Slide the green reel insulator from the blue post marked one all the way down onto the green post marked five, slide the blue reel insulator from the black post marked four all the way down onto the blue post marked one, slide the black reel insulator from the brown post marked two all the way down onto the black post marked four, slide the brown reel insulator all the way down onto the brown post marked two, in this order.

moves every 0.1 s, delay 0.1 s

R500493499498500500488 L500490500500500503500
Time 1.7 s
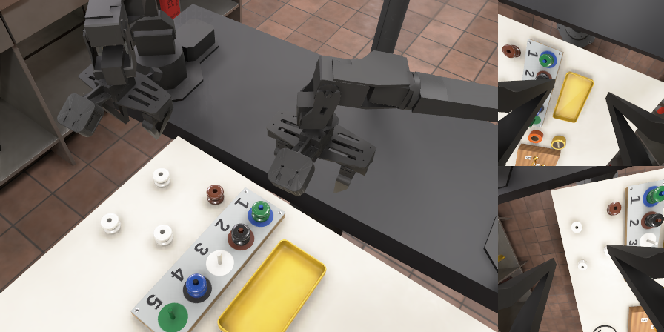C553 R455643380500600502584501445066 L525644355502600500583498444066

R505494498496497500500 L506489496500499503500
R511497496493493500500 L516487489500496503500
R521502493490487500500 L530487480500494504500
R531506491488482500500 L542485470500491505500
R537508489486479500500 L545488467500491504500
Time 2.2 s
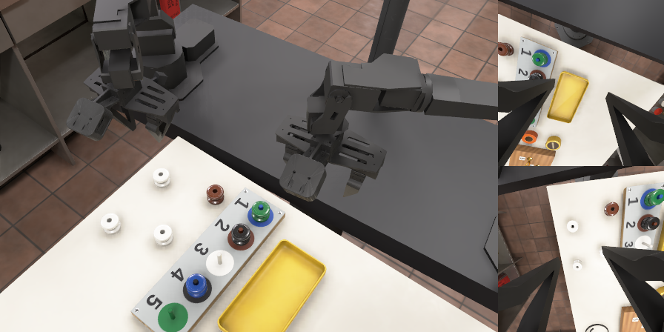C553 R459646378500600496589499454054 L532644351502600500585498448066

R540511487486478500500 L542490470500492503500
R540514486486478500500 L533492477500494503500
R540516486486478500500 L523492483500496503500
R541517486486478500500 L516492488
R541517486486478500500 L511491491
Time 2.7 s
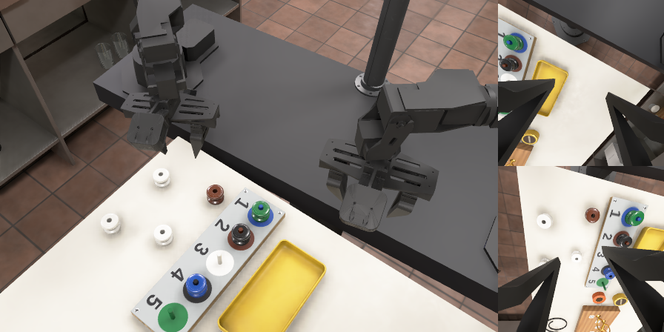C553 R474654372503598480598493483054 L544644342502600500589498455066

R541517487486478500500 L507491494500499503500
R540517487486478500500 L505490496
R540517487486478500500
R541517486486478500500
R542517486486478500500
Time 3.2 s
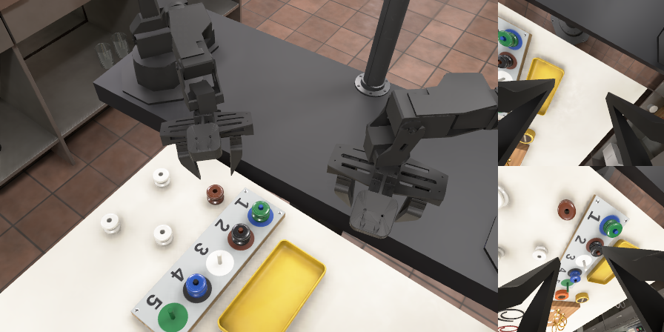C553 R490662367511593465599494514054 L546644341503600500590498455066

R543517487487478499500
R541514488487479499500
R537511490489482499500
R530508492490486499500
R523504494493489499500
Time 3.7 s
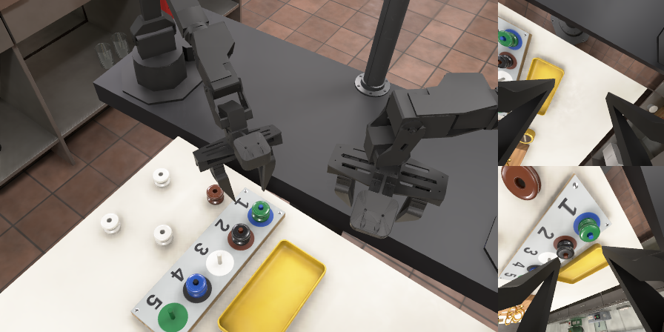C553 R504669363521587456592498540054 L546644341503600500590498455066

R516502496494492499500
R511499497496495499500
R507497498497497499500
hold
hold
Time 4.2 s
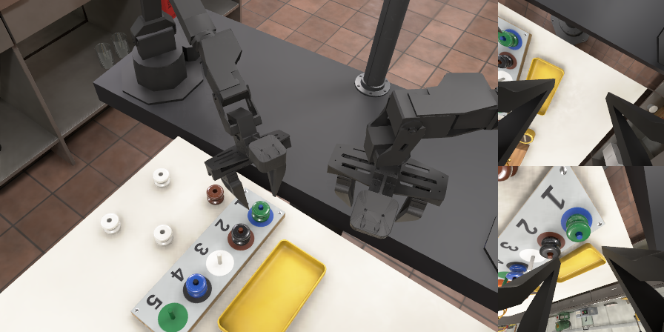C553 R507671362525585454589499546054 L546644341503600500590498455066

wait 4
R504506500
R504516501498500499500
R505523502
R505522502
R506517502
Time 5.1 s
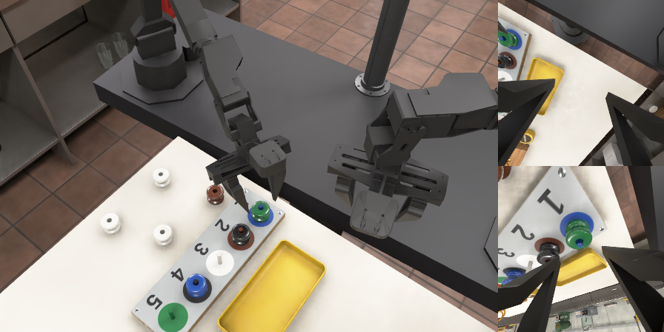C553 R508677362524585454589500546054 L546644341503600500590498455066

R505511501
hold
hold
hold
R504496499498500499470
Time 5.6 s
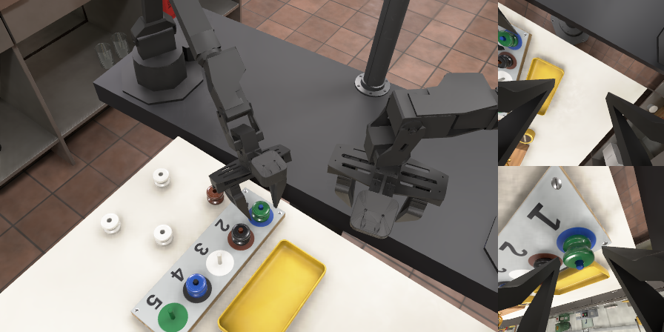C553 R508682363525585454589500546054 L546644341503600500590498456066

hold
hold
R504496500499499499500
hold
hold
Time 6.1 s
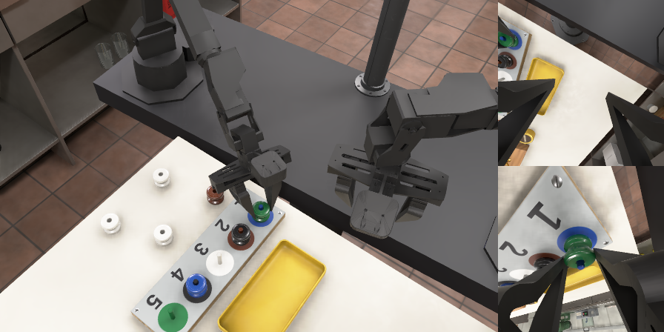C553 R508682362525585453589500546034 L546644341503600500590498456066

R505482496497499498500
R506468492495500497500
R506456491
R506445491
R505438492
R502438489493501496500
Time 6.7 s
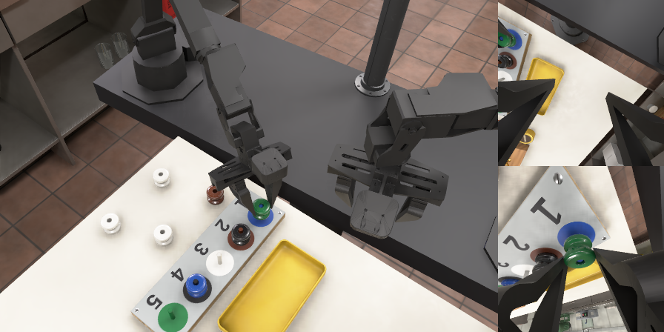C553 R508677362524585454589500546034 L546644341503600500590498456066

R493451478494503497500
R480468465495507498500
R465478452497510499500
R455486443498512499500
R451487440498512499500
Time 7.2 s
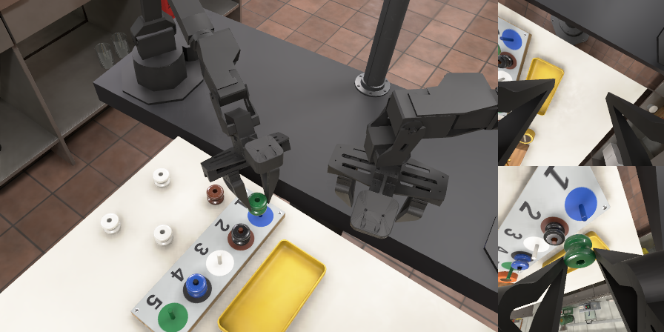C553 R503667354522584451591500541034 L546644341503600500590498456066

R451486439497512499500
R452486440497512499500
R454486441497512499500
R454487442497512499500
R455487444496512499500
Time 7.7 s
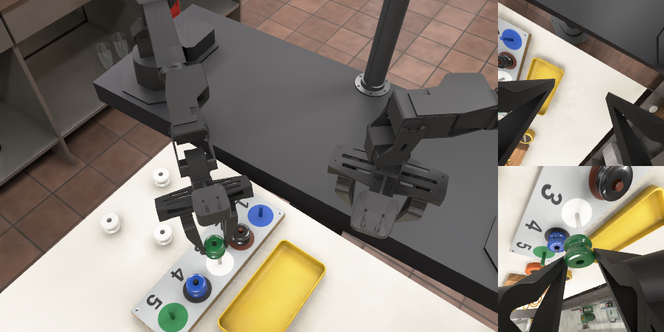C553 R484667332513585448597500525034 L546644341503600500590498456066

R460489450496511499500
R467489457496509499500
R477490467497507499500
R484490475
R490489482496503500500
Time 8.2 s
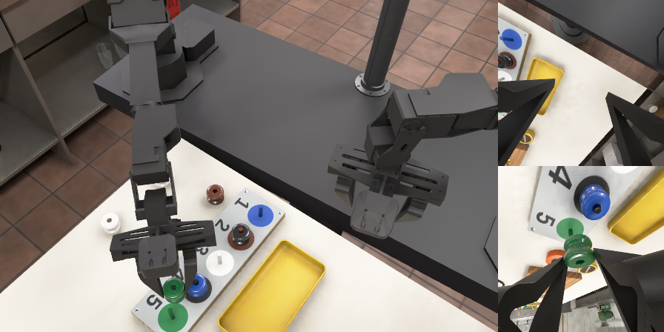C553 R470669316507585447599500513034 L546644341503600500590498456066

R493487486496502500500
hold
hold
hold
hold
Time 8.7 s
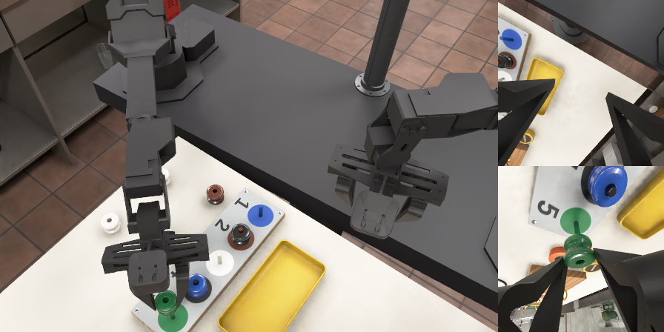C553 R469670313506585447599500511034 L546644341503600500590498456066

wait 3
R502491496
R506498497497500499500
R507502498
R507504500
R506502500
R504501500
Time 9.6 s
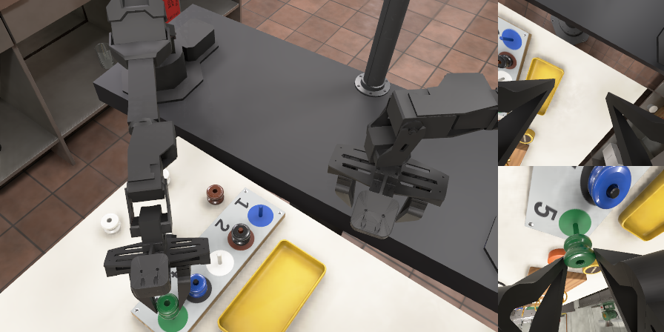C553 R470673313506584446599500511034 L546644341503600500590498456066

R503503500
R504506499498499499500
R504509499
R504511499
R504509499
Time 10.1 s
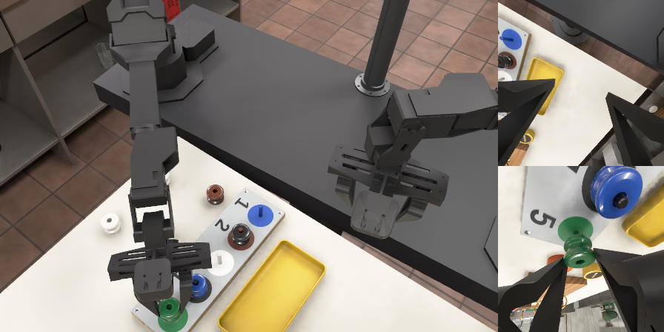C553 R469678313506584446599500511034 L546644341503600500590498456066

R504506499
R504501499
hold
hold
R502490498498500500521
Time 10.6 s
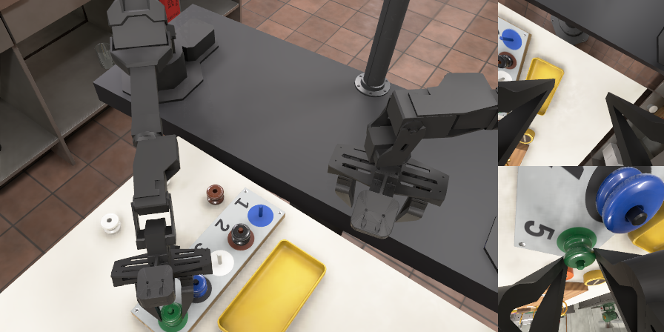C553 R469682313506584446599500511034 L546644341503600500590498456066

R501485497497500499500
R500476496495500499500
R500467495494500499500
R500459495
R500450496
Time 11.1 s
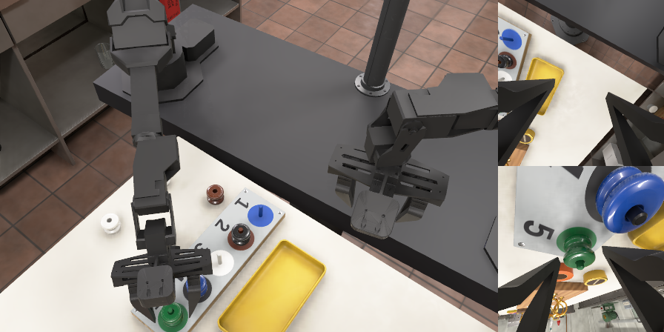C553 R469682313506584446599500511055 L546644341503600500590498456066

R502441497
R505437500
R514447512494497499500
R522461523495494499500
R528474529496493500500
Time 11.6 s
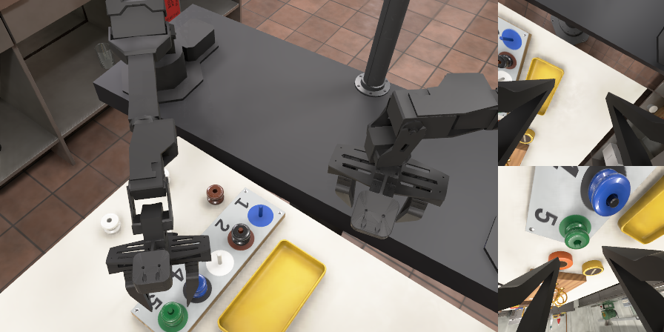C553 R471672316507584446599500513055 L546644341503600500590498456066

R528482527497493500500
R523482520
R516480513496497499500
R510479507
R507479504
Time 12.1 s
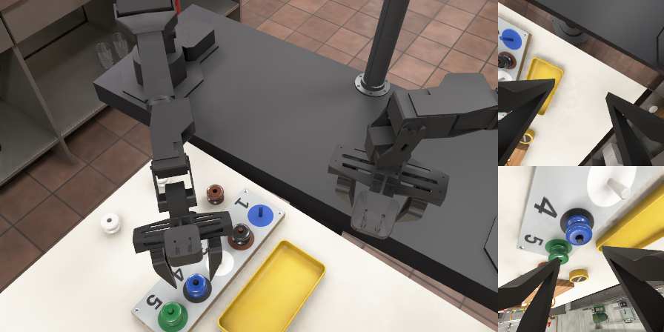C553 R479674325510585448598501519055 L546644341503600500590498456066

hold
hold
hold
hold
R501490498497499499500
R498503498498500499500
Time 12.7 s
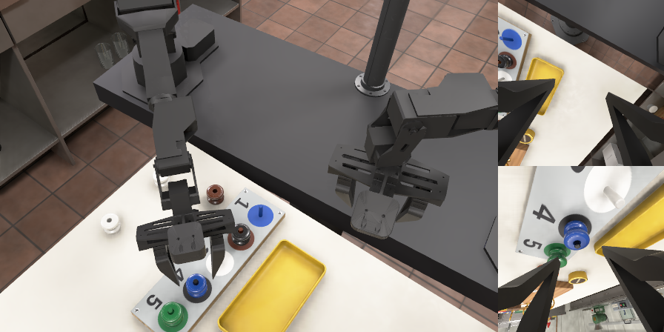C553 R479674326510585448598500519055 L546644341503600500590498456066

R498510498
R497514497499500500500
R497511497
R497505496
hold
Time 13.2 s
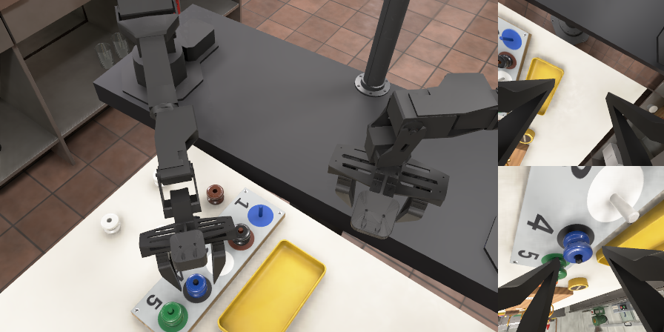C553 R479681325510585448598500519055 L546644341503600500590498456066

R498496497
hold
R498493497498500500470
R498493497
hold
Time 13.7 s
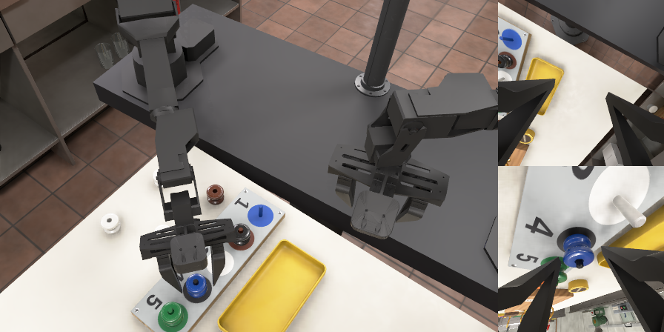C553 R479681325510585448598500519034 L546644341503600500590498456066

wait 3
R501476495496500499500
R501461493494500499500
R500449493
R500438492
R500430493
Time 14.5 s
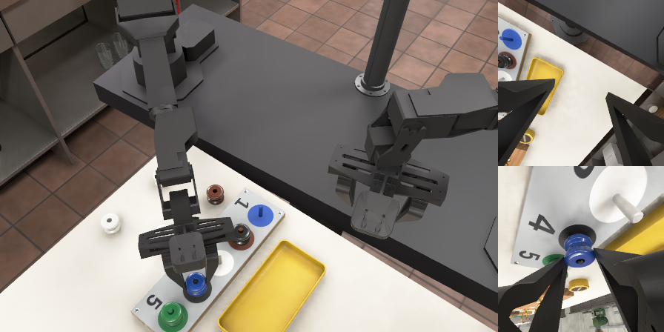C553 R479677325510585449598500519034 L546644341503600500590498456066

R502431497
R513444511493497498500
R526460528494493498500
R541473546495489499500
R552482558496486499500
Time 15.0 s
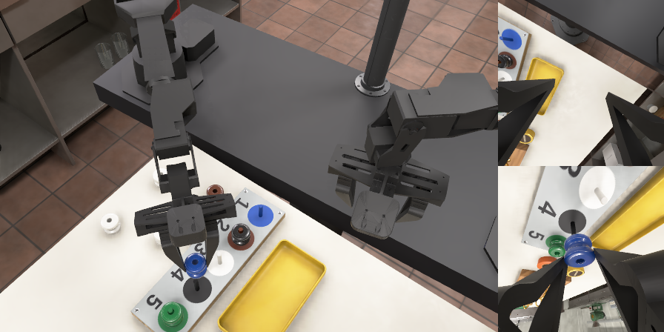C553 R483667331512585448597500523034 L546644341503600500590498456066

R556484562495485499500
R554485561495485498500
R548486555495487498500
R541487546496489498500
R531488534496492498500
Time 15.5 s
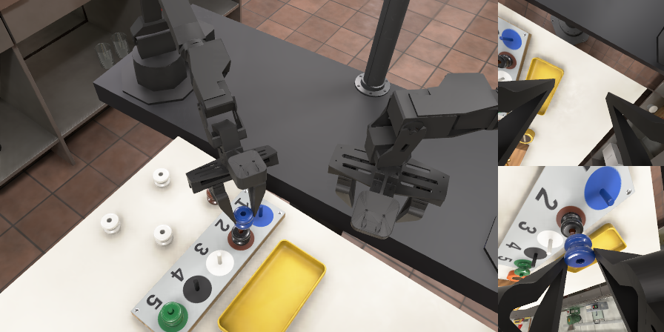C553 R503668355521584451591501541034 L546644341503600500590498456066

R522488523496494498500
R514487513496496498500
R509486507
hold
R504483502496499497500
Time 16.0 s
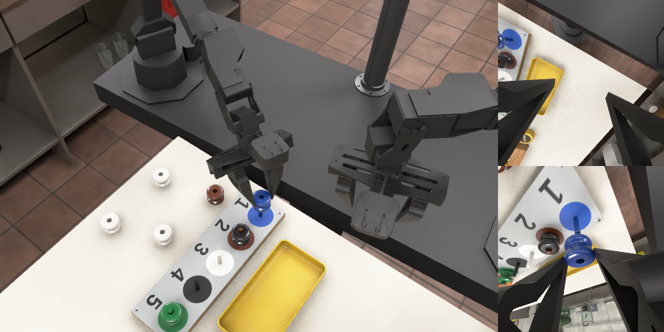C553 R508670362524584452589501546034 L546644341503600500590498456066

hold
hold
R503482499
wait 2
R502485500
R502488502497499498500
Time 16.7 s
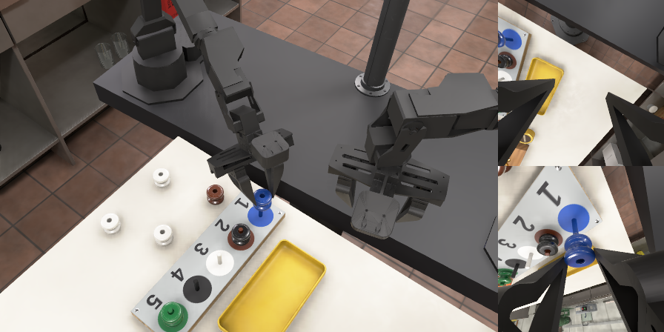C553 R509670362525584452589500546034 L546644341503600500590498456066

R502496502498499499500
R502502501499499499500
R502504499
R502507499
R502508499
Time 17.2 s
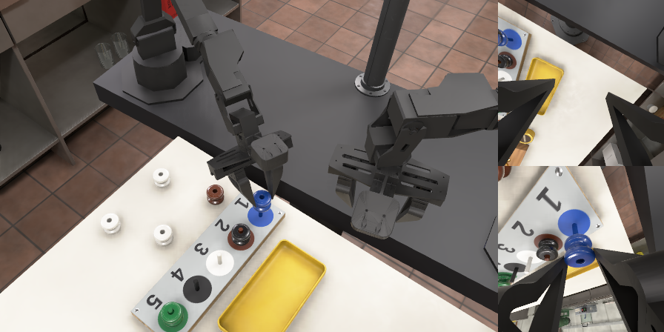C553 R508673363525584452589500547034 L546644341503600500590498456066

R502510500
R502513501
R502513500
R503513500
R503511501
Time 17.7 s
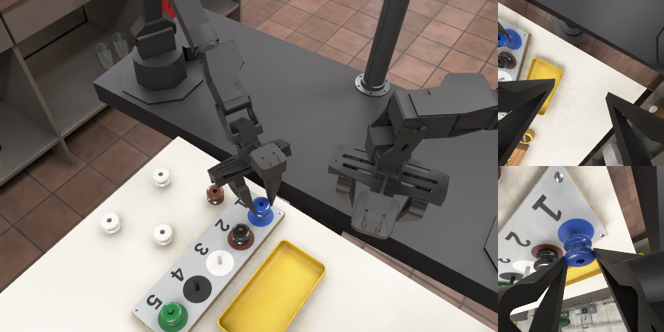C553 R508680363525584452589500547034 L546644341503600500590498456066

R504506500
hold
hold
R502495499499500499520
R501492497498500499500
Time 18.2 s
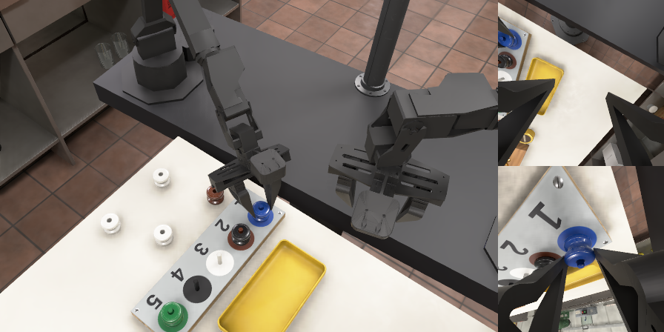C553 R508682363525584452589500546042 L546644341503600500590498456066

R502485495497500498500
R502478494496500498500
R502471494
R501464494
R500456491
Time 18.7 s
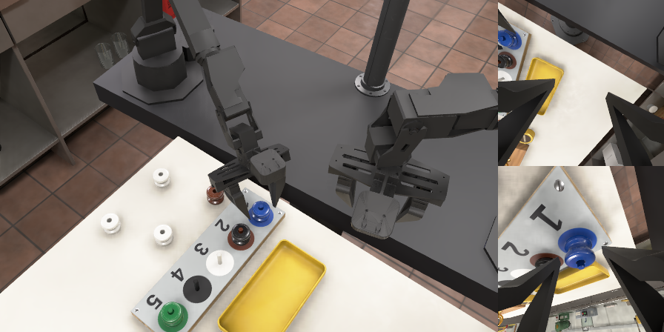C553 R508681363525585453589500547054 L546644341503600500590498456066

R496454488495501497500
R487464479496505498500
R479475470498508498500
R476483466498509499500
R477491467499508499500
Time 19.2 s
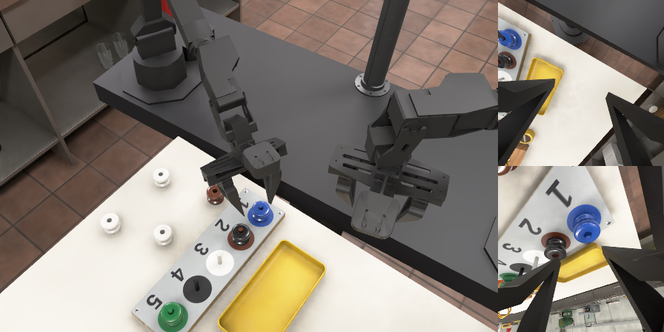C553 R503673357522585451591500542054 L546644341503600500590498456066

R483494473
R488493479498504499500
R493491484
R496490486
R498489489
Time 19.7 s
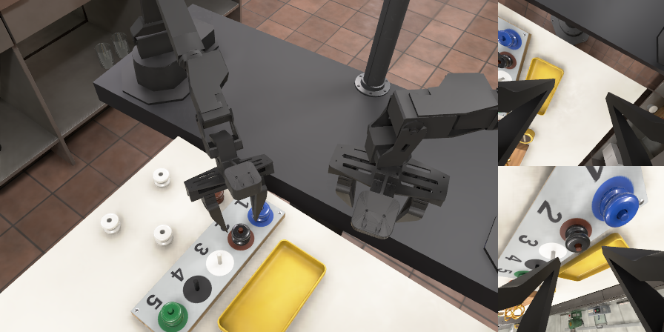C553 R498675351519585451593500537054 L546644341503600500590498456066

hold
hold
hold
R502500495498500499500
R504510497
R505515497
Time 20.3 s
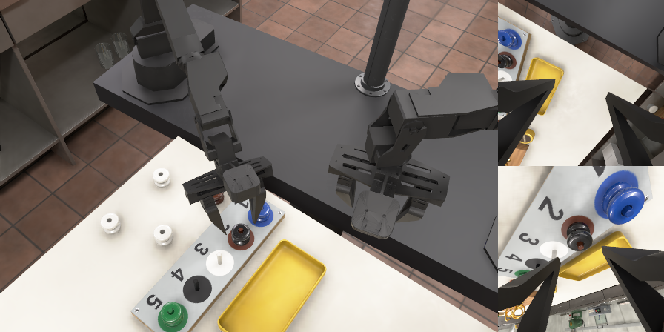C553 R497676350519585451593500537054 L546644341503600500590498456066

R505515499
R505510500499499500500
R504504500
R503500499
R503497499
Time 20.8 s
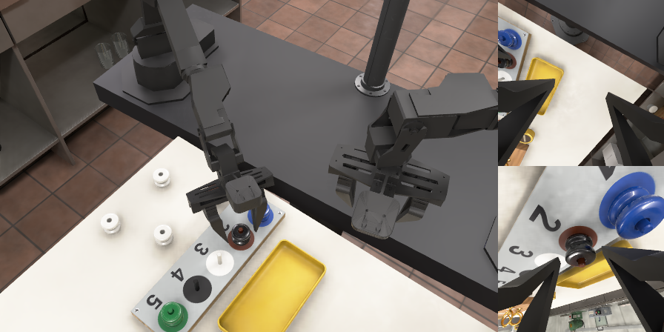C553 R498682350519585451593500537054 L546644341503600500590498456066

hold
R503495499498500499470
hold
R503494500
hold
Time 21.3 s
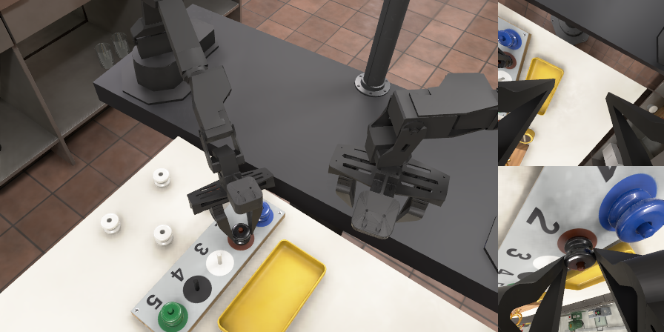C553 R498683350519585451593500537033 L546644341503600500590498456066

hold
hold
R503478495496499499500
R504464491495499498500
R504454490494499498500
R504445490
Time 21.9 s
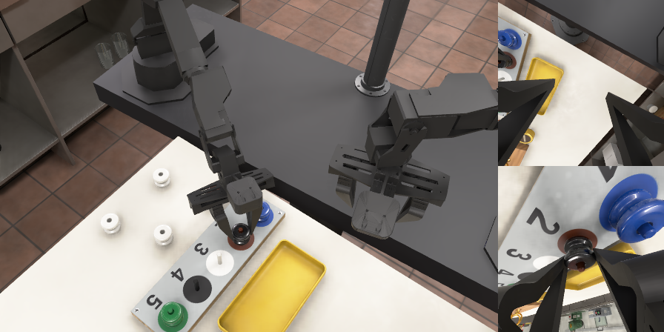C553 R498682350519585452593501538033 L546644341503600500590498456066

R503439491
R502439490493501497500
R491453478494504498500
R477471465496507499500
R462483452497510499500
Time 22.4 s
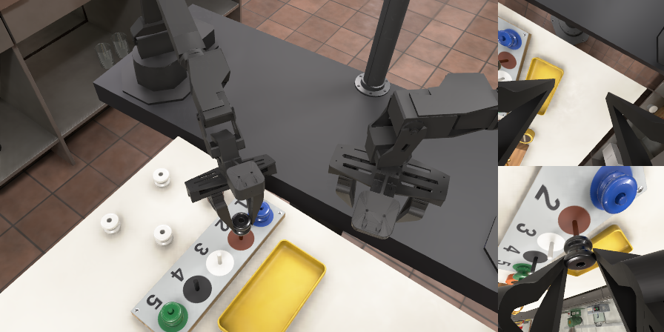C553 R498669348519584450593501537033 L546644341503600500590498456066

R453492445499512499500
R455492447498512499500
R463491453498510499500
R474490464497508499500
R483489473
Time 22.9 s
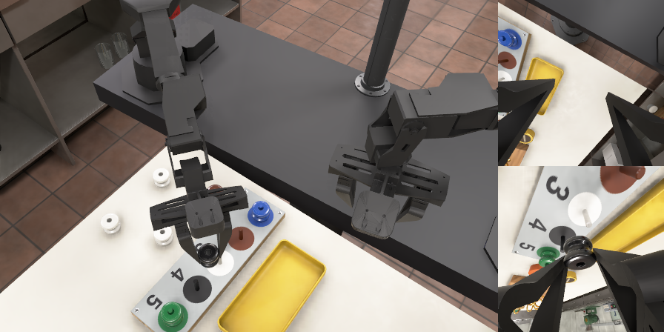C553 R482670330512585449597501523033 L546644341503600500590498456066

R489488480497504499500
R492487485
hold
hold
R498486493
